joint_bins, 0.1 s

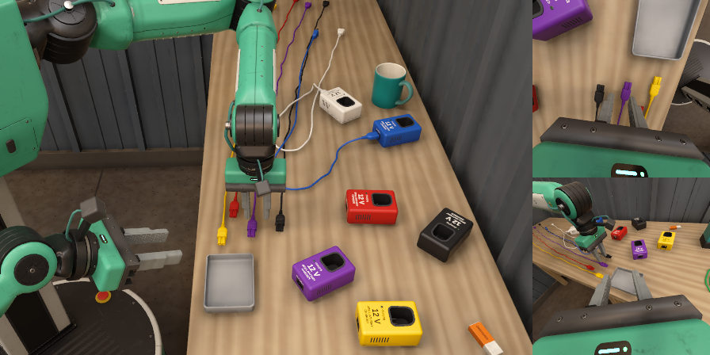R joints 61 25 -77 121 -133 43 22, 463 140 179, 22 86 -45, 97 -25 0, 40. L joints 49 77 -63 125 -106 82 -1, 428 376 51, 2 -2 -100, -75 -66 0, 26. Torso joints 653. Camera 928 -132 795, -50 54 -68, 73 68 0

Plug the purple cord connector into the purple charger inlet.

128 128 128 128 128 128 128 93 129 124 128 128 126 131 130 61 128
